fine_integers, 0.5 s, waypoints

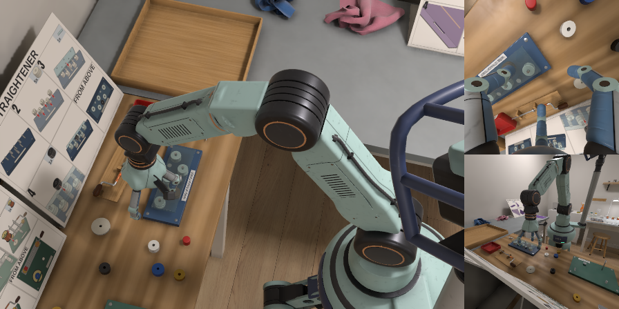R 457 -164 79, 2 0 -100, 98 18 2, 93, tips 0 -55 147, 47 27 146, -48 27 147. Base. Camera 327 500 1242, -5 -55 -83, -100 2 4
45699,-16358,7933,20064,24035,214,9348,0,-5487,14667,4727,2715,14627,-4757,2728,14670,0,0,0

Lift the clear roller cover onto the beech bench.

41263,-23699,6056,24574,19426,85,9411,0,-5541,14654,4755,2740,14626,-4787,2752,14670,-4,2,0
